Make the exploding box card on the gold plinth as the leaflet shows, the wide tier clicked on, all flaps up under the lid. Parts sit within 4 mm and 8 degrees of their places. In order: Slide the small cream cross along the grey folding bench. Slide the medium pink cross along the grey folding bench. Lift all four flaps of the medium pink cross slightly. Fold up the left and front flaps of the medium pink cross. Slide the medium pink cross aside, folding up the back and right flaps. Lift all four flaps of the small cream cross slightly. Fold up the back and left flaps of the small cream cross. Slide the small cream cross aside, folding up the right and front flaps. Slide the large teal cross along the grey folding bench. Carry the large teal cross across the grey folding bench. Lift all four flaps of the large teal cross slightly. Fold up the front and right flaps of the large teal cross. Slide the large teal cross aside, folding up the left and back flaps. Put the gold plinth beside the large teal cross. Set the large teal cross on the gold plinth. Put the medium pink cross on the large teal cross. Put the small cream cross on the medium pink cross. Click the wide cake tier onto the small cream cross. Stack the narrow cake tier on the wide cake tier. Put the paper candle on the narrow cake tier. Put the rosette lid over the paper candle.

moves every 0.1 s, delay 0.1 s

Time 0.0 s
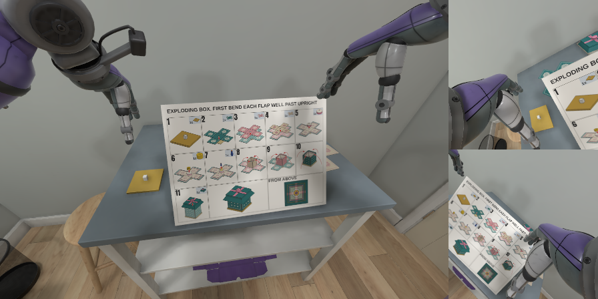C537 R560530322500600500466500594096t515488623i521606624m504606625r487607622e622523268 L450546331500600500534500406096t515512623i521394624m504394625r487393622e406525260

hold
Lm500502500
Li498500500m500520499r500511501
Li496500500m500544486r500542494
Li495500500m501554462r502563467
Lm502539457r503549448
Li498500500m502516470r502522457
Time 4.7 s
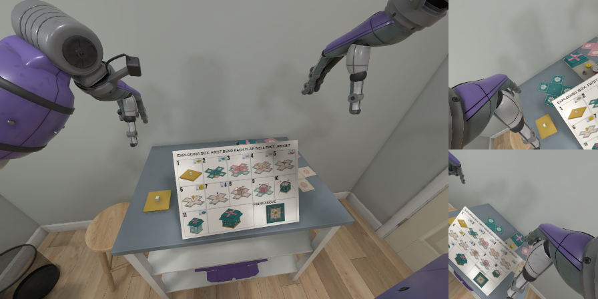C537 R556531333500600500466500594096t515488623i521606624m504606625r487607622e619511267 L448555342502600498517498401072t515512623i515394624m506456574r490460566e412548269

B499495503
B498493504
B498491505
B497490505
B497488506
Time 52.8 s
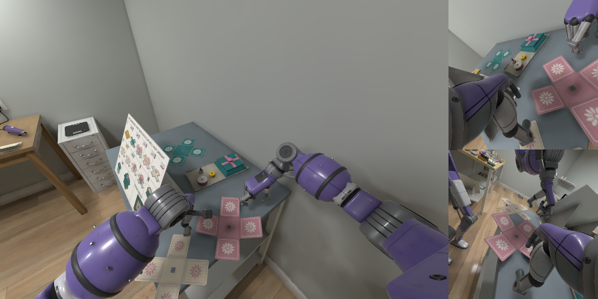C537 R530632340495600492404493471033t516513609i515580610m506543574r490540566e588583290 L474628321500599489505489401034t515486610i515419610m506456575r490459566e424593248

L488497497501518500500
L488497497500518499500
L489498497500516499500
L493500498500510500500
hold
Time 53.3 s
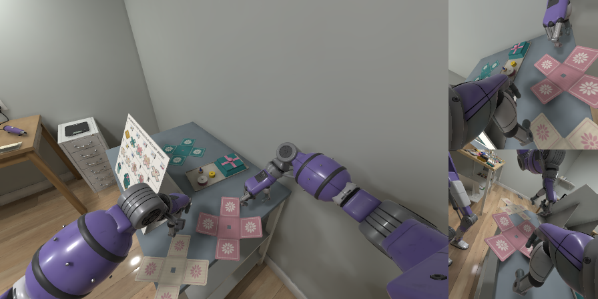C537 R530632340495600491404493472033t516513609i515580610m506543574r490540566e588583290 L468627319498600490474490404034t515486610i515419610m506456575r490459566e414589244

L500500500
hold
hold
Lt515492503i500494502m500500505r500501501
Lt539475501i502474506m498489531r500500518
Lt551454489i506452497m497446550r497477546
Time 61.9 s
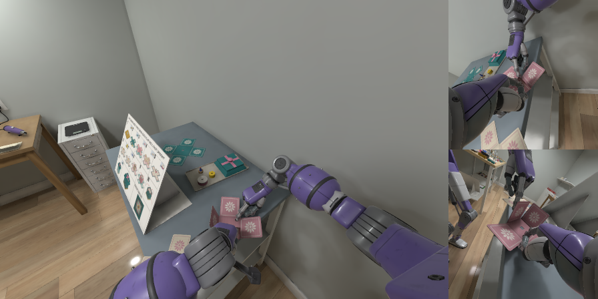C537 R528646340493599491405491471000t533578595i529610621m506540564r490537558e582587290 L504632300498599490479490403000t533422594i529388621m505459564r490462558e438603243

L501509517
L501510515i499501500
L501509511i499501500
Ri499491503 L500506506
L500502499i500501500e497499501
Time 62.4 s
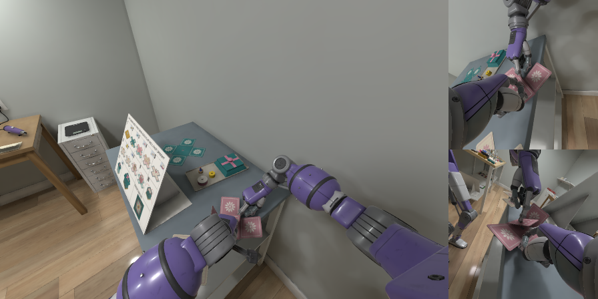C537 R528646340493599491405491471000t533578595i529610621m506540564r490537558e582587290 L505636308498599490479490403000t533422594i529389621m505459564r490462558e440602246

L499493483
L497485466i500502501
L496486455i500500501
L496493455
Ri499492502 L498499471
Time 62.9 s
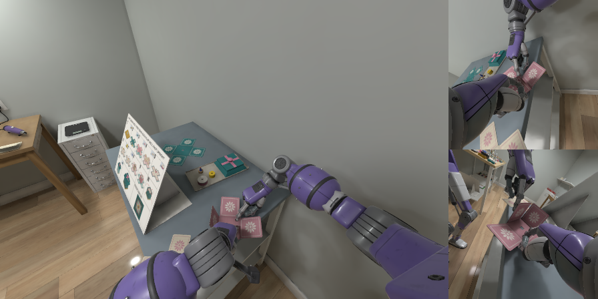C537 R528646340493599491405491471000t533578595i529610622m506540564r490537558e582587290 L504632297498600491479491403000t533422594i529391621m505459564r490462558e437603241

L500500489
hold
hold
hold
L483490506
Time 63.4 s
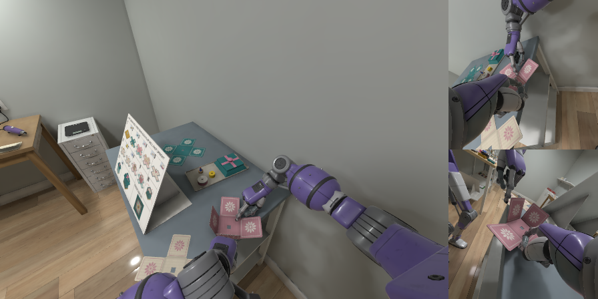C537 R528646340493599491405491471000t533578595i529610621m506540564r490537558e582587290 L504632289498600490479490403000t533422594i529390622m505459564r490462558e435605237

R502501500 L467480513e474487505
R501483500i499491503 L462477515501501500500
R500466503 L470481514501503499500
R494465516503498496500i500500501 L482489512504507496500
R487478530504496495500i501506498 L490494513507511494500
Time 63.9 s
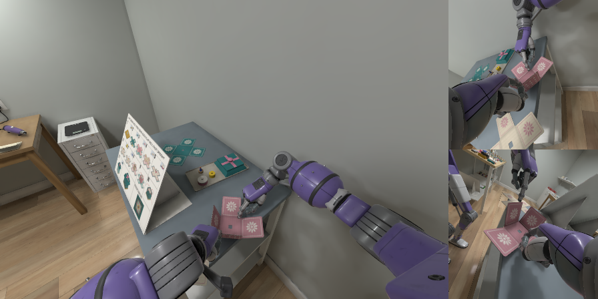C537 R529639340495600492405492471000t533578595i528602624m506540564r490537558e585585290 L491624294498600491477491403000t533422594i529390622m505459564r490462558e425600238

R481491541505495494500i501507498 L495501513509513493500
R479496546505495493500 L498506514509513493500
R480498544506495493500 L500517510506509495500
R482499540506495493500 L500525507503504497500
R487499531505495494500 L500534506
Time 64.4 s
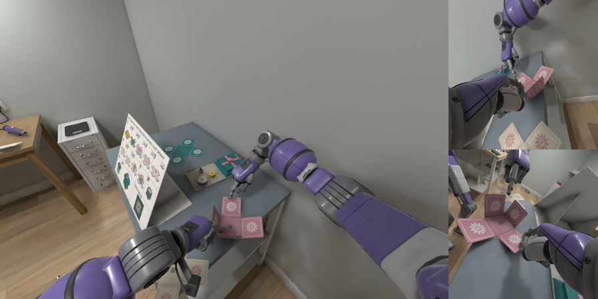C537 R520633360505600499407504463000t533578595i529609622m506540564r490537558e565577305 L489626301508600503459506409000t533422594i529390622m505459564r490462558e417597233

R493499516 L501538509
L502539510
R501501501 L501534508
L501524504
L500512501
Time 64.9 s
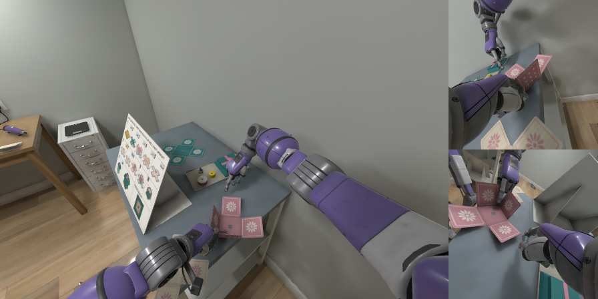C537 R517633368510599504409511460000t533578595i529609622m506540564r490537558e552569311 L489644305509600504458507410000t533422594i529390622m505459564r490462558e420600229

R499500500
Li500501500
hold
R501506499 Li500502500
R504517497500501500500
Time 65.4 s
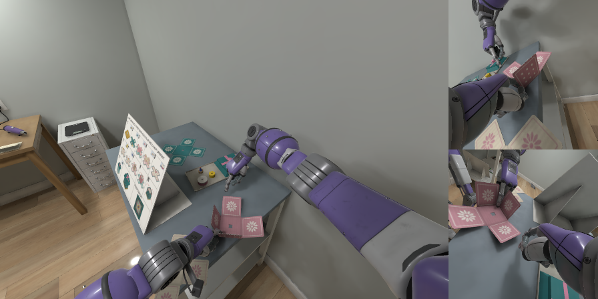C537 R517633368510599504409511460000t533578595i529609622m506540564r490537558e552569311 L489646306510599505458509410000t533422594i529389621m505459564r490462558e421601229

R505522495 Li500503501
R503514493
R501505492
R500499494 Li499503502
R500493493 Li499504502
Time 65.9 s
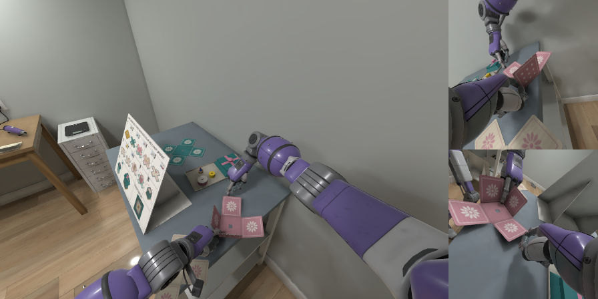C537 R518639365510599504409511461000t533578595i528609622m506540564r490537558e555573309 L489646306510599505458509410000t533422594i529389620m505459564r490462558e421601229

R498483488i501501499
R498479480
R498483474i502502499e533510486
R498492470i501502499
R498499467i501502499 L499503500
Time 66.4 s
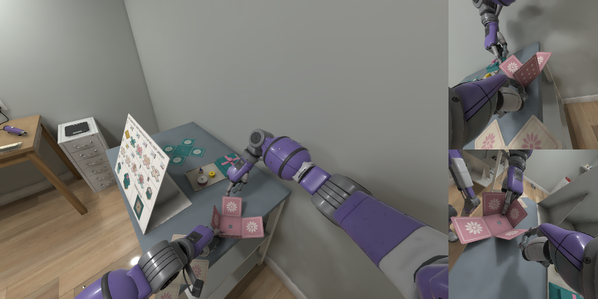C537 R518632356510599504409511461000t533578595i529610621m506540564r490537558e566578304 L489646306510599505458509410000t533422594i529390621m505459564r490462558e421601228

R497503469
R498506474 Li499504502
R498507479
R499508482i501500500
R499509485 Li499503501
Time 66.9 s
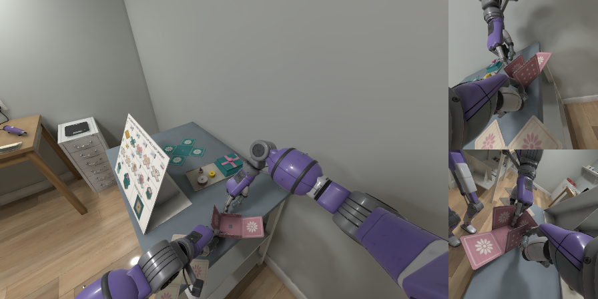C537 R516634342510599504409511461000t533578595i529611621m506540564r490537558e577583297 L489646306510599506458509410000t533422594i529390622m505459564r490462558e421601229

R499510488i501499501 Li499502501
R499509492
R499505496i500499501
R501498507 Li499502500
R502489525 Li499501500
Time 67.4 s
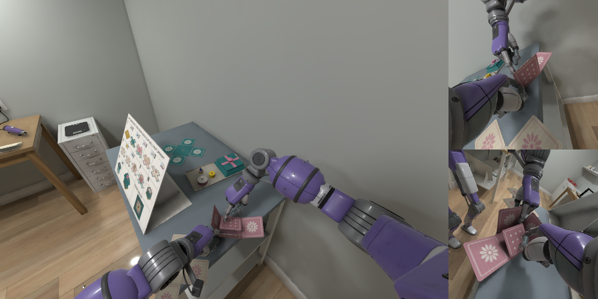C537 R516637338510599504409511461000t533578595i529610622m506540564r490537558e579585294 L489646306510599506458509410000t533422594i529390622m505459564r490462558e421601229

R504485539 Li499502500
R506489545i499500500 Li499503501
R515495537
R531498521 Li498504501
R544500502501501500500
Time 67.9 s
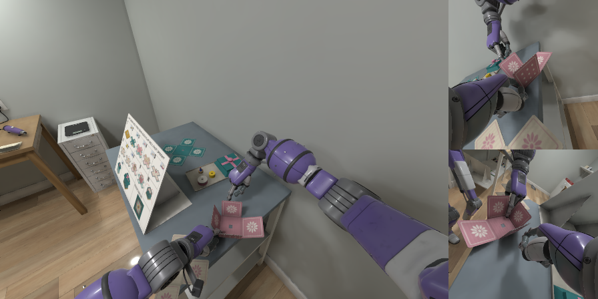C537 R521632355510599503409510460000t533578595i529610622m506540564r490537558e570579302 L489646306510599505458509410000t533422594i529390621m505459564r490462558e421601228

R549501488501504500500
R543501476500507500500 Li498505502
R537501465500511500500 Li499503502
R532501456500513500500 Li499504502
R531501452500514500500e556484455
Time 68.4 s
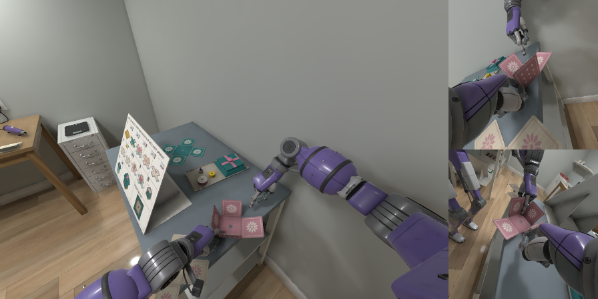C537 R542633345510599504405511472000t533578595i528610622m506540564r490537558e590579292 L489646306510599505458509410000t533422594i528390621m505459564r490462558e421601229

R529502453499514500500e552474458 Li499504502
R527503455499514500500
R519508463499511501500
R508516479499506501500
R498521493499503500500 Li500503501
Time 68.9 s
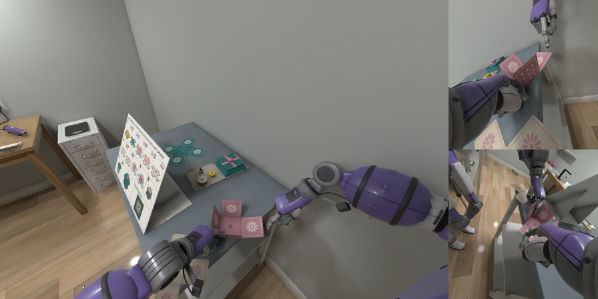C537 R555635324511599501401511493000t533578595i528610622m506540564r490537558e614567272 L489646306510599506458509410000t533422594i528390622m505459564r490462558e420601229

R493515500
R492504501500500500500
R493498500 Li499503501
R492492500
R487483502i501502499 Li499504501
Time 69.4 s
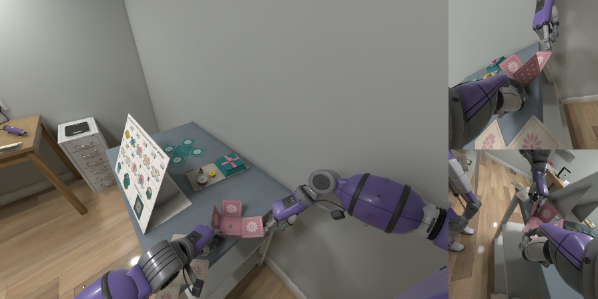C537 R552639323511599500401511494000t533578595i528608622m506540564r490537558e613570271 L489646306510599506458509410000t533422594i529390621m505459564r490462558e420601229

R480479503i501502499 L499503499
R474483503i500502499
R470491503i500502499
R468499503
R469503503
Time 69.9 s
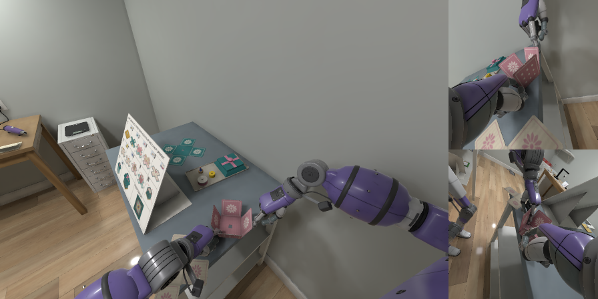C537 R540631324511599500401511494000t533578595i529610621m506540564r490537558e610573275 L489646306510599506458509410000t533422594i529390621m505459564r490462558e421601229

R474505502
R478506502
R482508502i499500500
R485510502
R487510501
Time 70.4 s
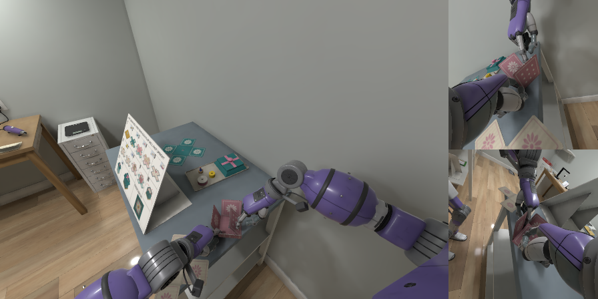C537 R528634325511599500401511494000t533578595i529610621m506540564r490537558e601581279 L489646306510599506458509410000t533422594i529390621m505459564r490462558e421601229

R492508500
R496504500i500499500
R507498500
R524489499i501500500
R540484497
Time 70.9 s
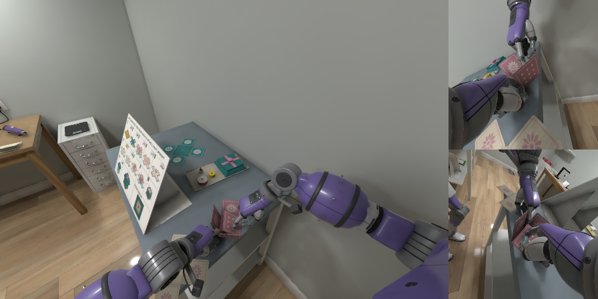C537 R527636325511599501401511494000t533578595i528609621m506540564r490537558e598583280 L489646306510599506458509410000t533422594i529390621m505459564r490462558e421601228

R546486496
R541483496
R531469498
R519464499 Li500504502
R509477500
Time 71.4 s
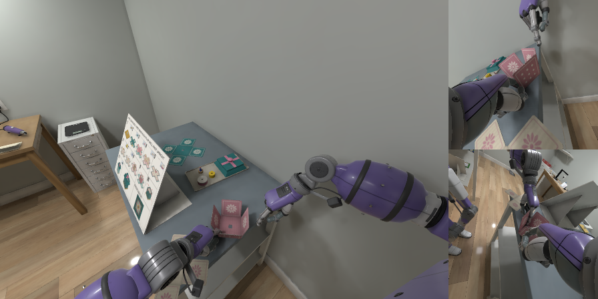C537 R546624324511599501401511494000t533578595i529610621m506540564r490537558e613568274 L489646306510599506458509410000t533422594i529390621m505459564r490462558e420601228

R502494499
hold
hold
R510496490 L509503508e508499513
R520493479 L518503517
R521492475 L522503519
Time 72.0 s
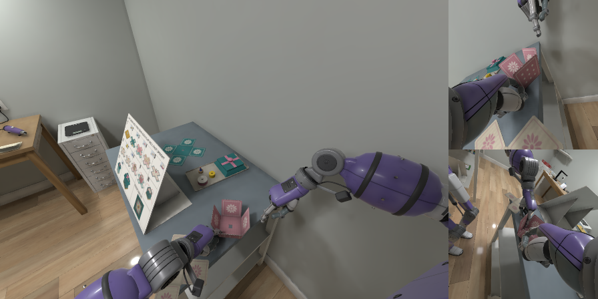C537 R549620322511599501401511494000t533578595i529610621m506540564r490537558e617560273 L490646307510599506458510410000t533422594i529391622m505459564r490462558e421601230

R517493477e501399514 L520503517i500502500e514503513
R513494483e492419513 L519503518i500501500
R511496492e495460502 L521503521
R505500497e500491498 L525503522i500499500
L526502522
